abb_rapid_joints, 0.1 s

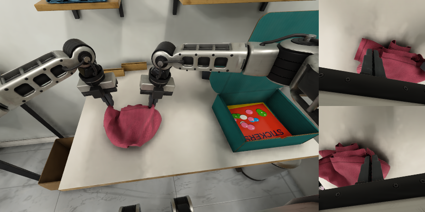R joints 81 24 -94 90 -96 71 67, 469 -32 844, 4 20 -98, -1 -98 -20, 4. L joints 65 33 -68 91 -109 92 52, 487 130 855, 4 -10 -99, -2 -99 10, 2. Torso joints 380. Base. Head -8 50. Camera 116 -11 1248, 64 -9 -77, -14 -99 0
T_ROB_R: MoveAbsJ [81.2,24.2,-94.0,89.6,-95.6,70.8,66.6], vmax, fine, tool0;
T_ROB_R: g_MoveTo 3.5;
T_ROB_L: MoveAbsJ [65.5,32.7,-68.5,90.7,-109.0,91.5,51.8], vmax, fine, tool0;
T_ROB_L: g_MoveTo 2.0;
Set_torso [379.8];
Set_base [0.0,0.0,0.0];
Set_head [-8.0,50.1];

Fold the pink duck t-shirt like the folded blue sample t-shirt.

T_ROB_R: MoveAbsJ [82.9,27.1,-93.3,94.7,-96.2,71.5,68.8], vmax, fine, tool0;
T_ROB_R: g_MoveTo 4.8;
T_ROB_L: MoveAbsJ [65.4,36.4,-66.6,95.5,-107.4,91.6,52.4], vmax, fine, tool0;
T_ROB_L: g_MoveTo 0.0;
Set_base [-0.2,0.0,0.0];
